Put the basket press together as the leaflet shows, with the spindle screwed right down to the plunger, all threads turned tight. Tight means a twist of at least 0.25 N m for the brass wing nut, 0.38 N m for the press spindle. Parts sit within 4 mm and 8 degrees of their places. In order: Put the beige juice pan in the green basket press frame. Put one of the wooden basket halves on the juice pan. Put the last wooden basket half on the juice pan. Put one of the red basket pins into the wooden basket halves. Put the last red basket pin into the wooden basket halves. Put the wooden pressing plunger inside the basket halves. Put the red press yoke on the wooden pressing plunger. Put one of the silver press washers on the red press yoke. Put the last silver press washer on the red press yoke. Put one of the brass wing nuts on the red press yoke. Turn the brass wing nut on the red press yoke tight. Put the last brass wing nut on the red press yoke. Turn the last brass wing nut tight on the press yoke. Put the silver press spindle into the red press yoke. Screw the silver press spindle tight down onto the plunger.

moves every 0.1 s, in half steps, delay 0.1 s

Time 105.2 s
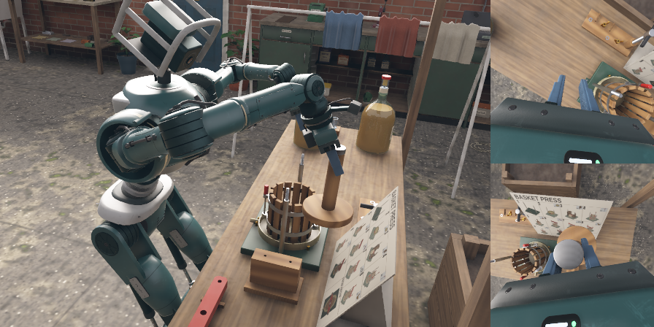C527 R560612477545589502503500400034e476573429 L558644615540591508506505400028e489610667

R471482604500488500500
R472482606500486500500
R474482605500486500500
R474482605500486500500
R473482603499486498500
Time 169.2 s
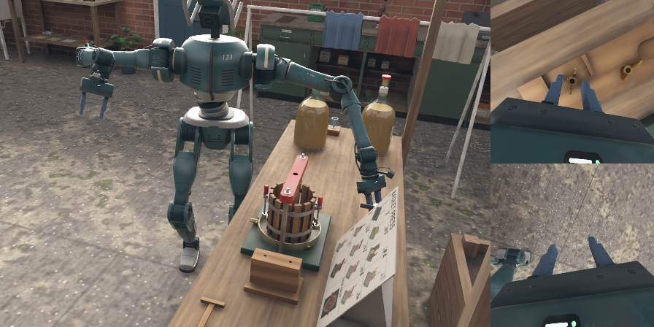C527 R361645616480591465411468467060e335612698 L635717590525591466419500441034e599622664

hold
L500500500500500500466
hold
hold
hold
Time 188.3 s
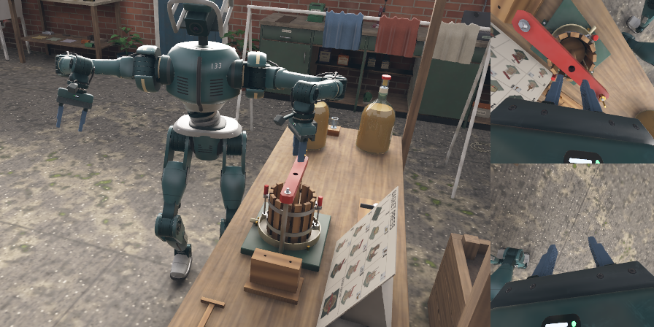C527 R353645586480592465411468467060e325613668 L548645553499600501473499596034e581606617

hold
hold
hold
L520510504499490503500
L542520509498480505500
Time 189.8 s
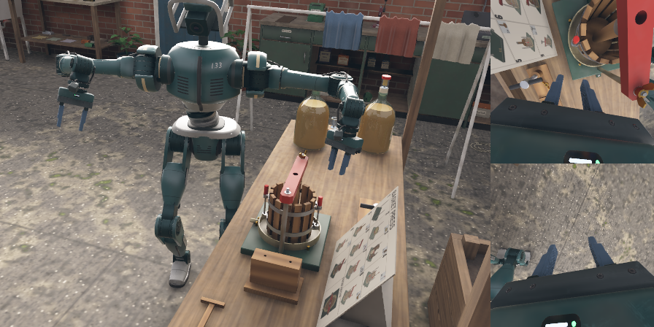C527 R353645587480591465411468467060e325613668 L584660560488598487425500567034e593612642

L569538512492466506500
L569542512491466504500
L567546511491468504500
L562550511490468502500
L557558509490466502500
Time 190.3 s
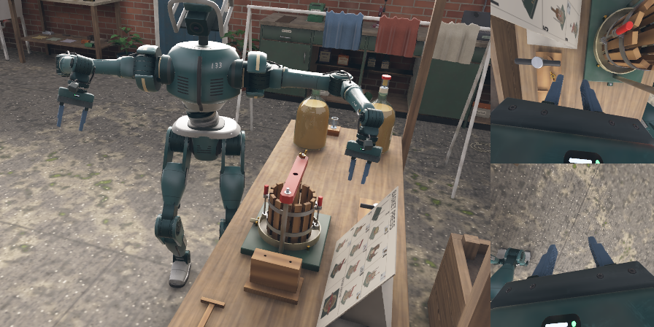C527 R353645587480591465411468467060e325613668 L603671564488596475408499540034e594613650

L552562507490466502500
L545568506489468501500
L537572505489468501500
L529574504489468501500
L519572502491468500500
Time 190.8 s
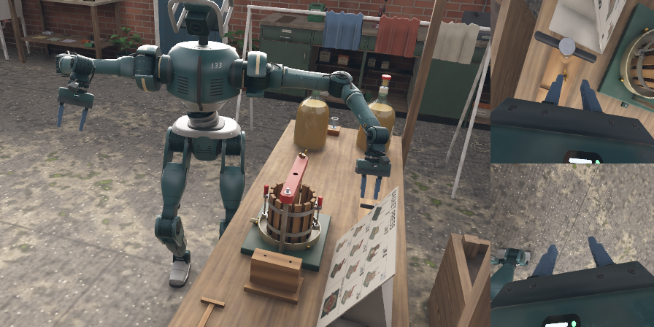C527 R353645587480591465411468467060e325613668 L617689565497593463400500509034e595614652

L510558502493474499500
L502538499495486498500
L500518500497494499500
hold
hold
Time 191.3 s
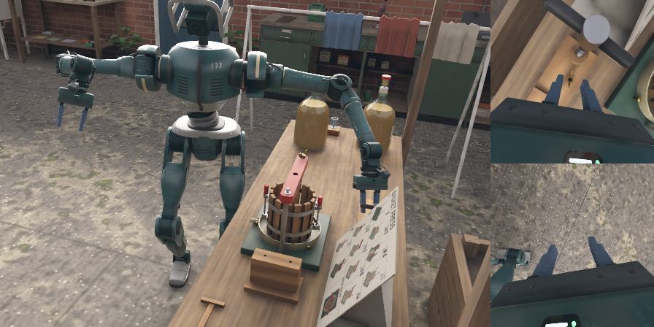C527 R353645587480591465411468467060e325613668 L620702566504591458401500490034e594616650

L500500500
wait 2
L500526500500502500500
L500550500500504500500
L500558500e493518470
L498554501500502500500e492520473
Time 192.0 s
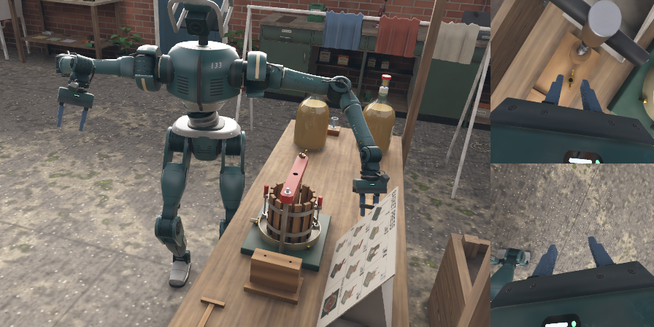C527 R353645587480591465411468467060e325613668 L620707566504591458400500491034e594619647

L499538498e493516479
L499526503e496510486
L500510500
L500502500
hold
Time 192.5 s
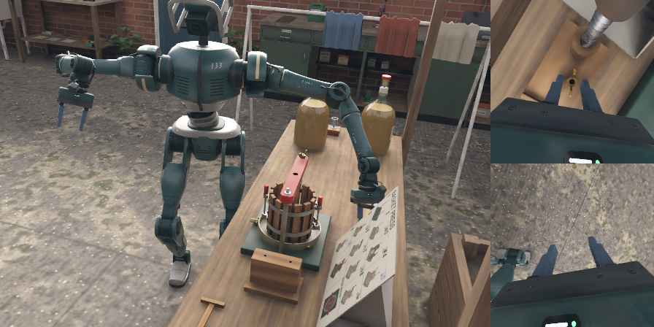C527 R353645587480592465411468467060e325613668 L620717566504591458400500492034e592622642

L500500500500500500466
hold
L500500500
hold
L500496500
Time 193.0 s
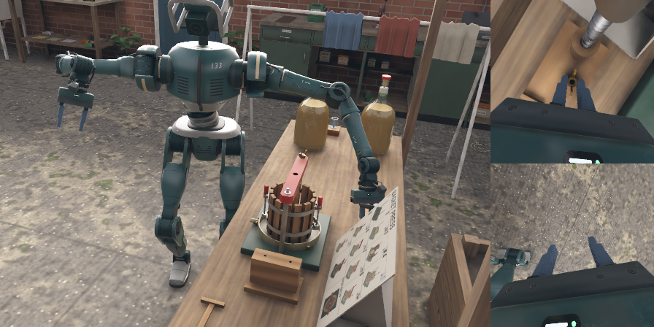C527 R353645587480591465411468467060e325613668 L620717566504591458400500492018e592622642

L500470500
L502436499500504500500
L500410500500510500500
L499398498501516502500
L499394498501518502500
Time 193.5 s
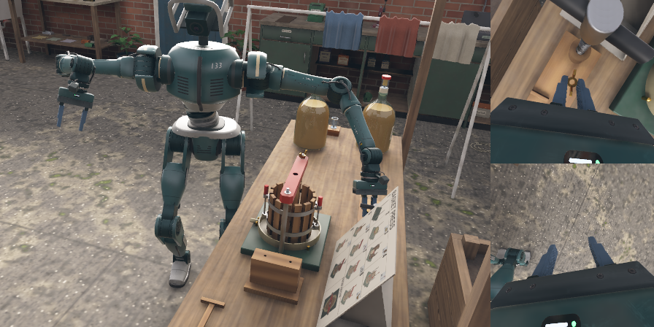C527 R353645587480591465411468467060e325613668 L620705566502591458400500495018e594617648

L499392498500518500500
L495394498500518500500
L490394498500520500500
L479396498500518500500
L466400498500518500500
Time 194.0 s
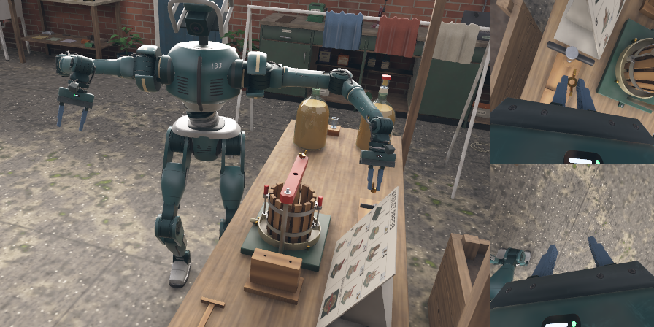C527 R353645587480591465411468467060e325613668 L619675566495591458401500513018e595612657

L449408495501518502500
L431420494501518502500
L415436493500518500500
L406452493500518500500
L400468493501518502500
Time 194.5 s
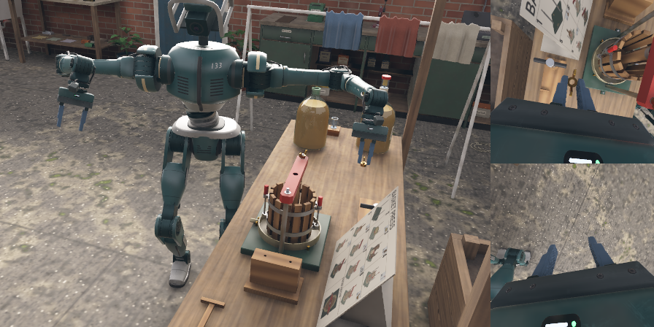C527 R353645587480591465411468467060e325613668 L605653565488591460404500528018e595610660

L393480492499518503500
L391490493498518501500
L392494495500520500500
L392496495501520502500
L391496493501518502500
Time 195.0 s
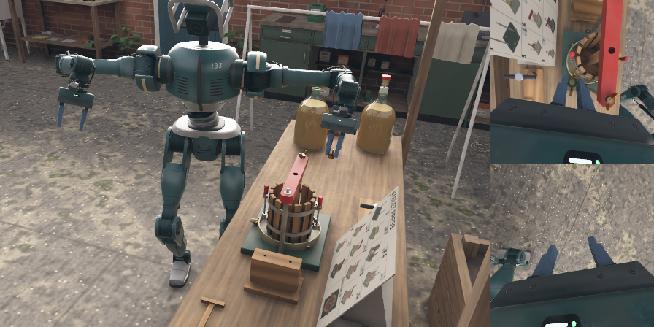C527 R353645587480591465411468467060e325613668 L574647563481591462411501546018e595610656

L391496493500518500500
Re499500498 L392496495500518500500e492498453
L394496494498518501500e487496449
L394494494498518501500e484498441
L394496494501518502500e479498435
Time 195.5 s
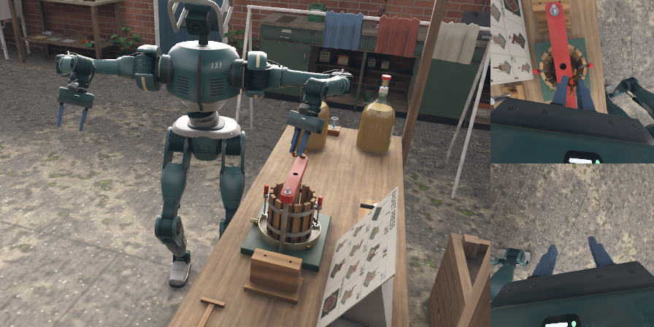C527 R353645587480591465411468467060e325613668 L544646561475591466420501560018e593611643

L392496495501518502500
L392496495500518500500
L394496494500518500500
L394496494498520501500
Re499500498 L394496494498518501500e450492426
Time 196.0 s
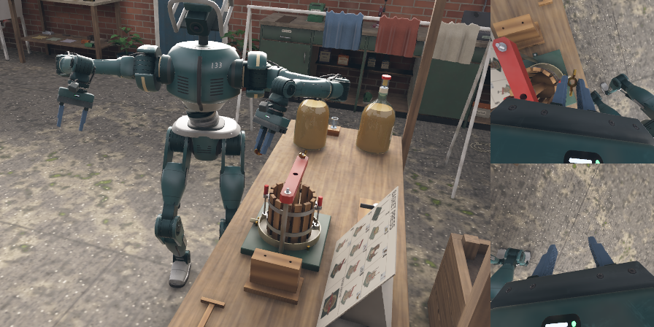C527 R353645587480591465411468467060e325613668 L514645559469591471432500573018e585610624

L392496495500518500500
L392494495500518500500
L394494494501518502500
L400496493499516503500
L420498498498514501500
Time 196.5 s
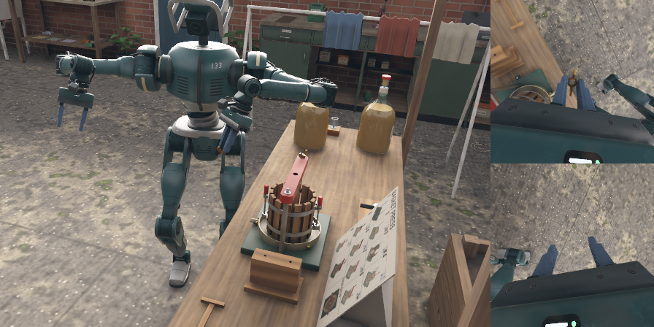C527 R353645587480591465411468467060e325613668 L485643557465591477445500584018e569609603

L446498498500510500500
L475498498
hold
L500500500498500501500
hold
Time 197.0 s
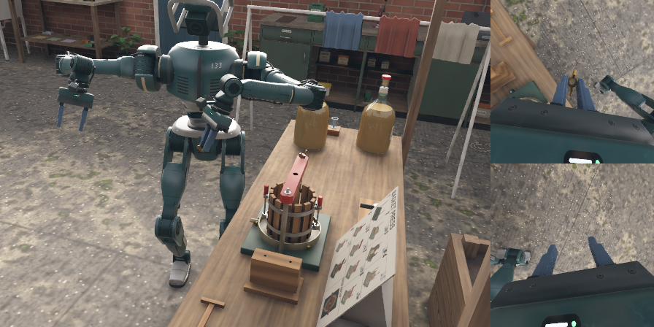C527 R353645587480591465411468467060e325613668 L472643556463591480452500588018e560609596

hold
hold
B500499502
B502496506
B505493511
B508490516
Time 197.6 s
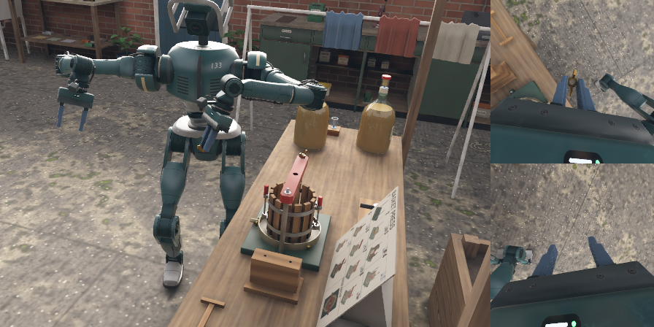C527 R353644586480591465412468466060e325613667 L472643556463590479451500587018e560609597

B510488520
B512485524
B514482528
B516480532
B517478536
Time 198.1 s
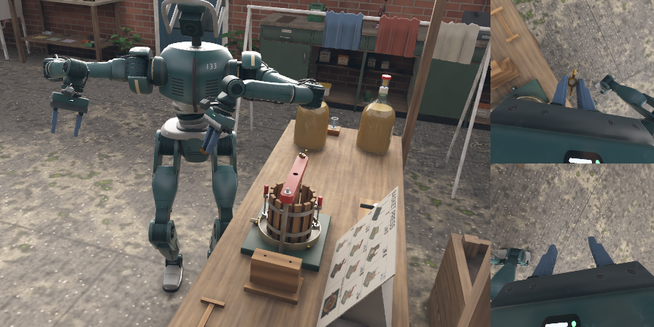C527 R353644572483591463415468459060e319613650 L475643552465590476444500583018e558609599

B519476540
B521474543
B523472546
B524470549
B526468551
